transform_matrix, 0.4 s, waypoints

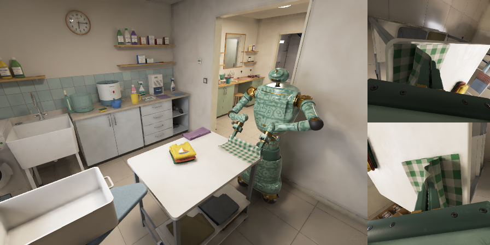R 506 -121 871, 62 0 -79, -79 -1 -62, 2. L 507 147 873, 63 -1 -78, 78 1 63, 2. Base. Camera 1729 707 1637, -56 -73 -40, -79 62 -2
right matrix: 0.010 -0.786 0.618 0.506 -1.000 -0.011 0.002 -0.121 0.005 -0.618 -0.786 0.871; gripper: 0.002
left matrix: 0.003 0.777 0.629 0.507 1.000 0.006 -0.012 0.147 -0.013 0.629 -0.777 0.873; gripper: 0.002
base: 0.000 0.000 0.000

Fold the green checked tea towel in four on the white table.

right matrix: 0.008 -0.785 0.619 0.548 -1.000 -0.013 -0.002 -0.121 0.010 -0.619 -0.785 0.911
left matrix: 0.002 0.777 0.630 0.550 1.000 0.007 -0.012 0.148 -0.013 0.630 -0.777 0.914; gripper: 0.001
